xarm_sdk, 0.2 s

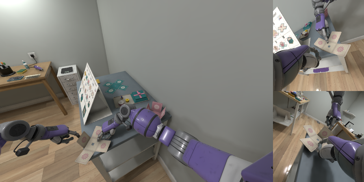R 503 16 2, -4 10 -99, 19 98 9, 0, tips 33 78 95, 29 111 121, 5 40 64, -10 38 59. L 514 233 56, -5 9 -99, -51 86 10, 0, tips 33 -78 94, 29 -110 121, 6 -41 64, -10 -38 59. Base. Camera 158 -30 576, 76 -27 -60, -34 -94 0
right.set_servo_cartesian([503.2, 16.3, 1.7, 174.8, -3.6, 169.5])
right.set_gripper_position(0)
right.move_thumb(32.7, 78.4, 94.9)
right.move_index(29.3, 110.5, 120.9)
right.move_middle(5.2, 40.1, 64.1)
right.move_ring(-9.9, 37.5, 59.1)
left.set_servo_cartesian([514.1, 233.1, 55.7, 174.1, -0.2, -149.3])
left.set_gripper_position(0)
left.move_thumb(33.0, -78.3, 94.3)
left.move_index(28.8, -109.9, 121.1)
left.move_middle(5.7, -40.7, 63.8)
left.move_ring(-9.7, -37.7, 58.8)
base.move(0.0, 0.0, 0.0)

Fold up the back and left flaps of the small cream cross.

right.set_servo_cartesian([502.1, 15.3, -1.7, 176.0, -3.5, 169.5])
right.move_thumb(32.7, 77.7, 95.8)
right.move_index(28.1, 107.0, 122.9)
right.move_middle(5.2, 40.1, 64.0)
right.move_ring(-10.1, 37.3, 59.6)
left.set_servo_cartesian([478.1, 254.3, 55.7, 174.1, -0.2, -148.3])
left.move_thumb(32.9, -78.6, 94.4)
left.move_middle(5.7, -40.7, 63.7)
left.move_ring(-9.7, -38.1, 58.5)
base.move(0.2, 0.2, 0.0)
